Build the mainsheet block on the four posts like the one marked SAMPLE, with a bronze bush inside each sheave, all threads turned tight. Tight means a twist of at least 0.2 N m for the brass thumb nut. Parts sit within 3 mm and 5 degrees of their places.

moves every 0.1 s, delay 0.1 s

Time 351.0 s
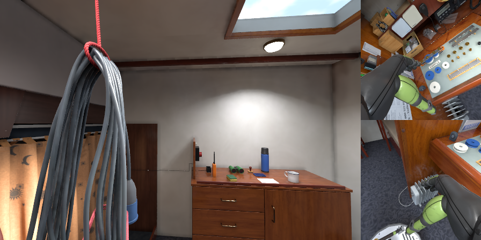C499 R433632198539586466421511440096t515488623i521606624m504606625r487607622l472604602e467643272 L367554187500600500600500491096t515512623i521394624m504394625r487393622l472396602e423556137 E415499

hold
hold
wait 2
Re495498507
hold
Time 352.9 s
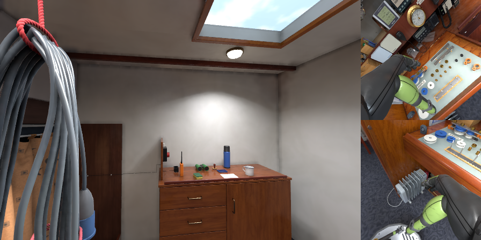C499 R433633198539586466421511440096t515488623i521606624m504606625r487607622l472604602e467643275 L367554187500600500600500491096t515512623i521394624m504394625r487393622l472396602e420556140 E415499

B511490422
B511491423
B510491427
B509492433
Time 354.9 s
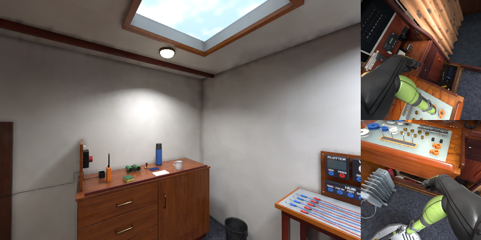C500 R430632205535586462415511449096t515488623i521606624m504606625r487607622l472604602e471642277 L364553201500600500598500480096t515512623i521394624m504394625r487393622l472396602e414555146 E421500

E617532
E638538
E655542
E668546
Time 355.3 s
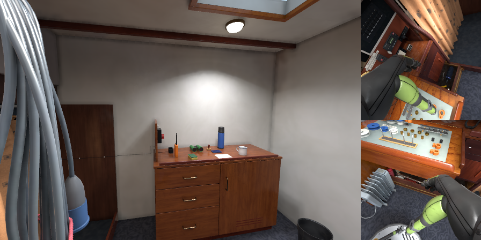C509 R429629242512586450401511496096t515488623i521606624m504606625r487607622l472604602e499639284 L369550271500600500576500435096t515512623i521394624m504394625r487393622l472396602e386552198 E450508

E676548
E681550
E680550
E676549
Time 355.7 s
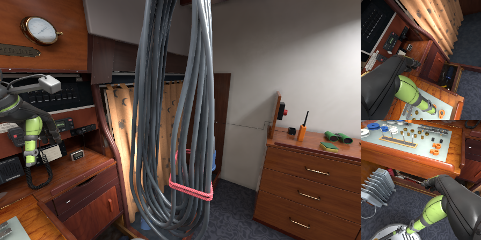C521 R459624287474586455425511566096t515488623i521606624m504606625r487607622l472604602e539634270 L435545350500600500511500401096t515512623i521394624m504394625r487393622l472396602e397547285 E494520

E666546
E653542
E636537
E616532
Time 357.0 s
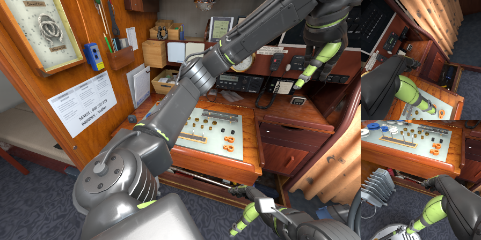C539 R539616292449586505529511595096t515488623i521606624m504606625r487607622l472604602e556626211 L586538339500600500414500449096t515512623i521394624m504394625r487393622l472396602e512540347 E559538

hold
Lr500501500
Li501500500m501500500r500518501l500505503
Li502500500r500547490l503533506
Lm502500500r502563461l507560489
Li502500500r503545449l507558460
Lr502520460l502531454
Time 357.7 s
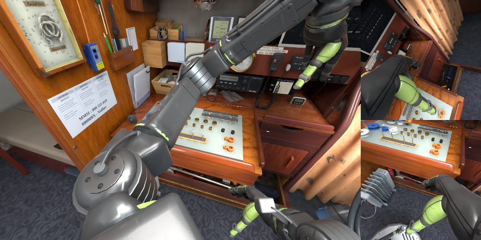C539 R539616292449586505529511595096t515488623i521606624m504606625r487607622l472604602e556626211 L586538339500600500414500449096t515512623i523395624m506394625r489452599l477444602e512540347 E559538

Ll501506468
Lr500501496l500498490
Lr500500495l501500496
L500501501500499500500r500499495
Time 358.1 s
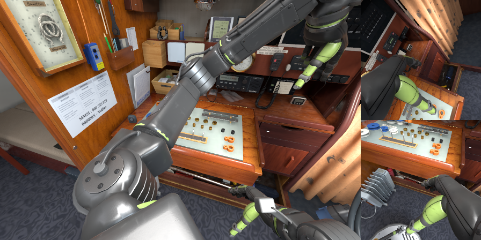C539 R539616292449586505529511595096t515488623i521606624m504606625r487607622l472604602e556626211 L586538339500600500414500449096t515512623i524395624m506394625r490461571l478461561e512540347 E559538

L500506507500496500500r500500498e495502503
L500515516501492500500r500500499e489503506
L499524525502488499500e482505509
L498533534502484499500e478506510
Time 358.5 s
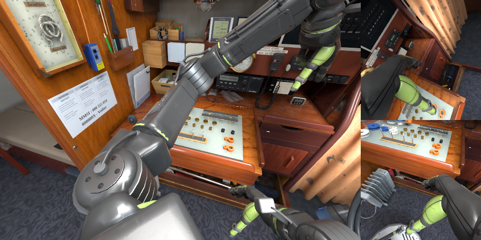C539 R539617292449586505529511595096t515488623i521606624m504606625r487607622l472604602e556627211 L587543344500600501418501442096t515512623i524395624m506394625r490460567l479461560e508542349 E559538

L494541541501482499500e473508511
L487549546501481499500e468510512
L480556549501481499500e466509511
L474559548501481500500e464509509
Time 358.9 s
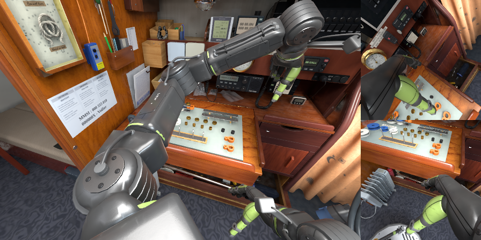C539 R539616292449586505529511595096t515488623i521606624m504606625r487607622l472604602e556627211 L583563363501600502437503422096t515512623i524395624m506394625r490460567l479461560e494545354 E559538

L469561544500482500500e465510507
L465559538500484500500e466509505
L464554530499487500500e468508503
L466545523499489500500e475509502
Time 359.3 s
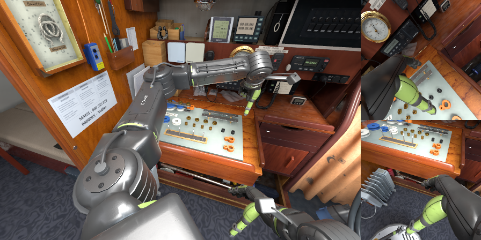C539 R539616292449586505529511595096t515488623i521606624m504606625r487607622l472604602e557626211 L569589382500600502458502409096t515512623i524395624m506394625r490460567l479461560e480549356 E559538

L472534515499491500500e481507501
L481523509499494500500e487504500
L491511503e495502500
L497502500
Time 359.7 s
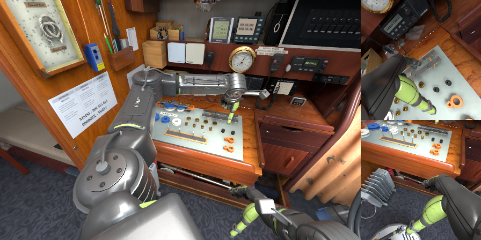C539 R540617292449586505529511595096t515488623i521606624m504606625r487607622l472604602e557627211 L559603388500600500469500405096t515512623i524395624m506394625r490460567l479461560e474551356 E559538

hold
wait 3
L500498498
L499496497
hold
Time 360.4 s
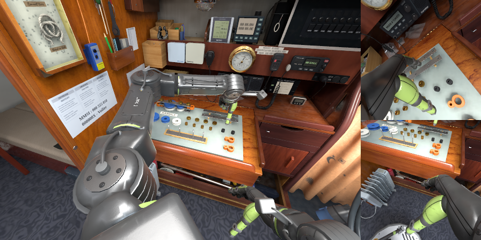C539 R540617292449586505529511595096t515488623i521606624m504606625r487607622l472604602e557627211 L559603388500600500469500405096t515512623i524395624m506394625r490460567l479461560e474551356 E559538

hold
hold
L498508499t500491501i500512501m500509500
L496519500t500488501i500515501m500512500
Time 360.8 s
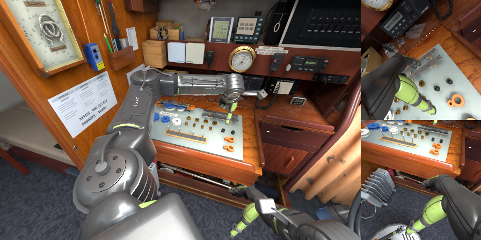C539 R540617292449586505529511595096t515488623i521606624m504606625r487607622l472604602e557627211 L559603388500600500469500405096t515512623i524395624m506394625r490460567l479461560e474551356 E559538

L496530500t500487501i500513500m500512500
L497537499t500488500i500511500m500512500
L498533499t500487500i500512500m500512500
L499524499t500488500i500512500m500512500
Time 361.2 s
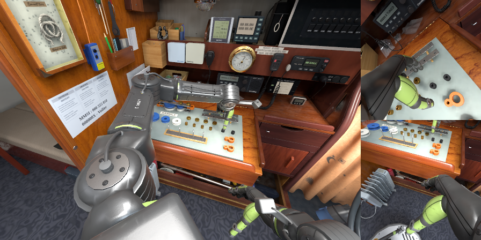C539 R540617292449586505529511595096t515488623i521606624m504606625r487607622l472604602e557627211 L557617388500600500469500405069t515496624i524413625m506410625r490460567l479461560e474556356 E559538

L500511498t500488500i500512500m500512500
Lt500489500i500512500m500512500
Lt500490500i500507500m500512500
Lt500491500i500506500m500505500
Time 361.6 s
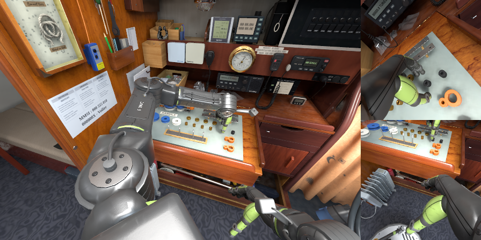C539 R540617292449586505529511595096t515488623i521606624m504606625r487607622l472604602e557627211 L558622388500600500469500405039t515481624i524429626m506425625r490460567l479461560e474557356 E559538

Lt500497500m500505500
Lt500497500m500503500
Lt500498499i500502499m500503499
L500499499t500498500i500501500m500501500
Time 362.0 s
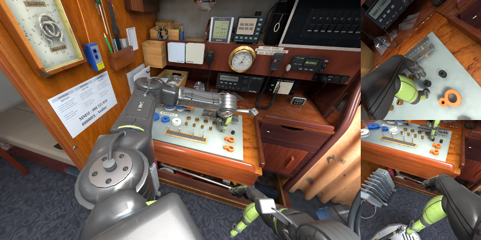C539 R540617292449586505529511595096t515488623i521606624m504606625r487607622l472604602e557627211 L558622388500600500469500405029t515476624i524433625m506432625r490460567l479461560e474557356 E559538

L500502499t500495499i500503499m500503499r500499499
L499504499t501489498i499505499m500506499r500500497l500499498
L499505500t500499500i499500500m500501500r500500499l500499500
L499504500t500503501i500497501m500498501r500500501e502498501
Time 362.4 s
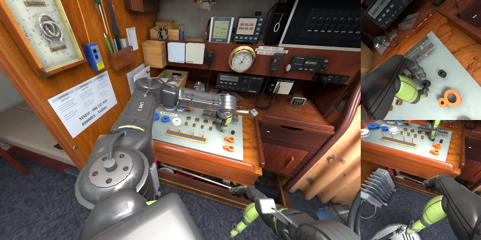C539 R540617292449586505529511595096t515488623i521606624m504606625r487607622l472604602e557627211 L557623388500600500469500405017t516468623i523437624m506436624r490460565l479461559e474558356 E559538

L500504498l500500501
L500503498
L500503499
L500503499
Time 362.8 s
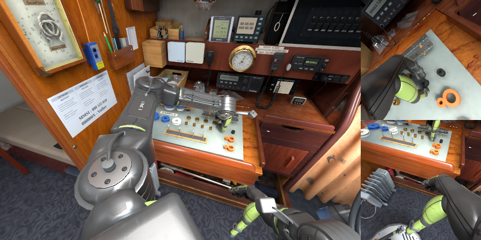C539 R540616292449586505529511595096t515488623i521606624m504606625r487607622l472604602e557626211 L557625388500600500469500405025t515473624i524433625m506433625r490460566l478461559e475557356 E559538

L500503499
L499503499
L499502499
L500498499
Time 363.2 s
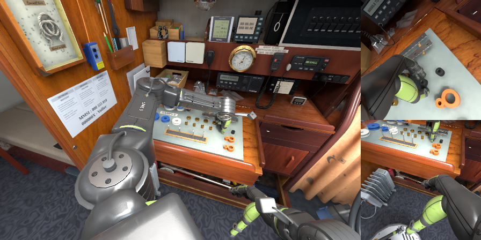C539 R540616292449586505529511595096t515488623i521606624m504606625r487607622l472604602e557626211 L558627389500600500469500405025t515473624i524433625m506433625r490460566l478461559e475557356 E559538

L500498499t500501500
hold
hold
hold
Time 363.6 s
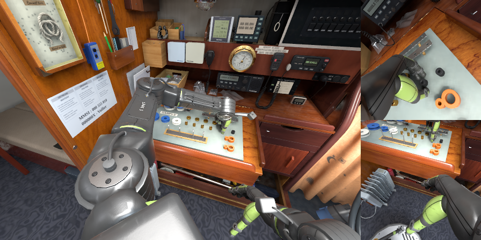C539 R540616292449586505529511595096t515488623i521606624m504606625r487607622l472604602e557626211 L558626389500600500469500405026t515474624i524433626m506433625r490460566l478461559e475557356 E559538

hold
L499498498
L499497498t500495500i500505500m500505500
hold
Lt500495500i500506500m500505500
Lt500496500i500506500m500505500
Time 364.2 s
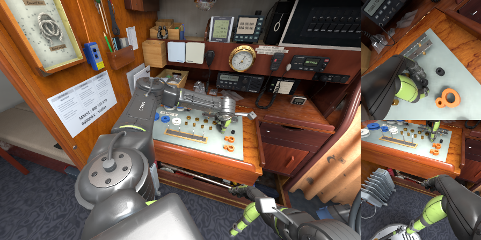C539 R540616292449586505529511595096t515488623i521606624m504606625r487607622l472604602e557626211 L557626388500600500469500405018t515470624i524437626m506437626r490460566l478461559e475557356 E559538

Lt500496500i500506500m500505500
Lt500496500i500506500m500506500
Lt500501500i500501500m500506500
Lt500494498i499503498m500502498r500500499
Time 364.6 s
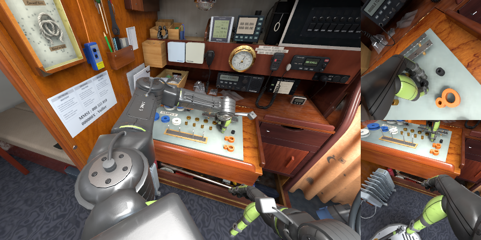C539 R540616292449586505529511595096t515488623i521606624m504606625r487607622l472604602e557626211 L557626388500600500469500405012t515469625i524442626m506442626r490460566l478461559e475557356 E559538

Lt501488496i499505497m500503497r500500497l501500498
Lt501485496i499506498
Lt501489497i499505499r500500497l501500497
L500498499r500500497
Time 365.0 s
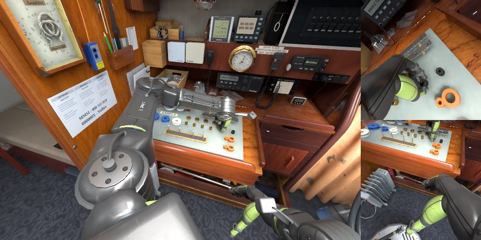C539 R540616292449586505529511595096t515488623i521606624m504606625r487607622l472604602e557626211 L557626388500600500469500405009t514466624i524442626m506442625r490460564l479461558e475557356 E559538

Lt502492498i498506498m500504498r500500497l501500498
Lr500500497l500500498
Lt502491497i499507497m500505498r500500497l500500498
L500497499t502490497i499507498l500500498
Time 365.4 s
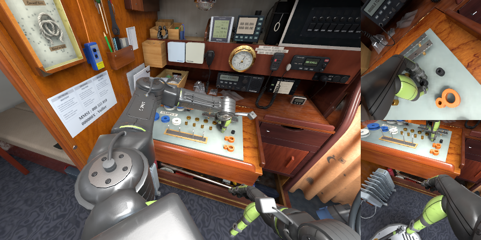C539 R540616292449586505529511595096t515488623i521606624m504606625r487607622l472604602e557626211 L558626388500600500469500405010t514467624i524442626m506442625r490460561l479460555e475557356 E559538

L499488499r500499497l500499498
L498477498t503489497l500499498
L489466493
L478461487
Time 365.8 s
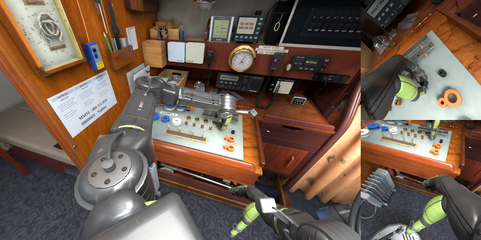C539 R540616292449586505529511595096t515488623i521606624m504606625r487607622l472604602e557626211 L557620388500600500469500405009t515467624i524442626m506442625r490459558l478459552e472555356 E559538

L465467480r500499499l500499499
L457478476t502487496i498508497
L454490474l500499499
L456498475r499499499
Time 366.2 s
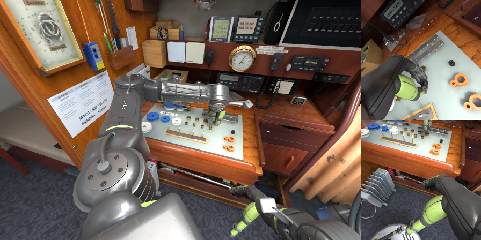C539 R540616292449586505529511595096t515488623i521606624m504606625r487607622l472604602e557626211 L542608380501600501469501405009t515466624i524442626m506442625r490459557l478459551e454555353 E559538

L467505480t503488496
L479509487
L491507494t503490497i498506498r500499500
Lt503492498m500503499
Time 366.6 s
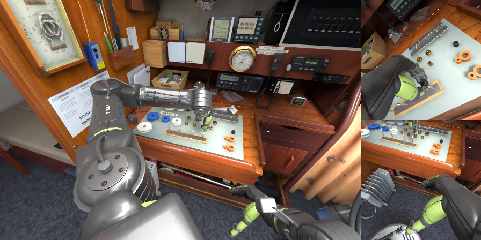C539 R540616292449586505529511595096t515488623i521606624m504606625r487607622l472604602e557626211 L529611373501600500469501405009t515466624i524442626m506442625r490458556l478458551e444556349 E559538

Li499506498
L500499499
Li499506498
L500499499
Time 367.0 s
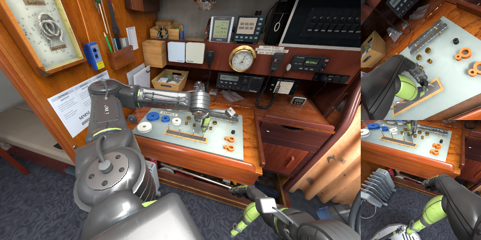C539 R540616292449586505529511595096t515488623i521606624m504606625r487607622l472604602e557626211 L529611373500600500469500405010t515467624i524442626m506442625r490457556l478458551e444556349 E559538

L501500499
L501501499
L501503499
L500504499
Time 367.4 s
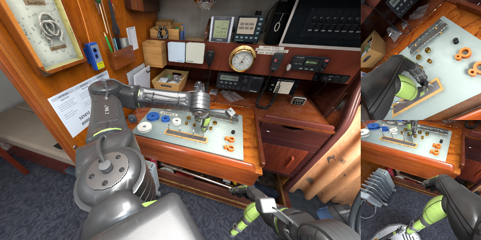C539 R540616292449586505529511595096t515488623i521606624m504606625r487607622l472604602e557626211 L529612373500600500469500405010t515467624i524442626m506442625r490457556l478458551e444556349 E559538

L500503499
L500503499
L500504499500499500500
hold
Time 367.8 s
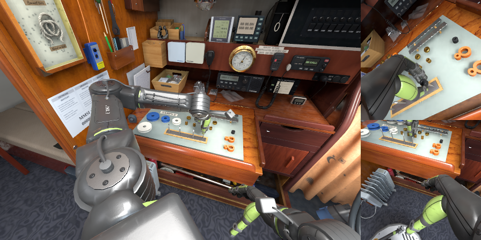C539 R540616292449586505529511595096t515488623i521606624m504606625r487607622l472604602e557626211 L529614373500600500469500405010t515467624i524442626m506442625r490457556l478458551e444556349 E559538

hold
hold
L500505499
L500512499
